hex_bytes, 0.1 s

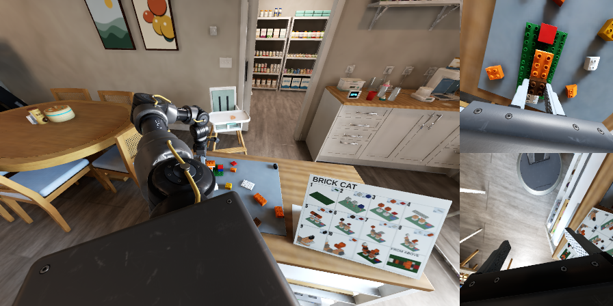R 340 320 -83, 0 100 0, -39 0 92, 110. L -153 599 667, 0 100 0, 6 0 -100, 31. Base. Head 67 39. Camera 689, 0 63 78, 100 0 0

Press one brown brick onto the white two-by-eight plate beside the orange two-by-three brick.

8008008008008008000007FE800812800800800FFA800800800800800
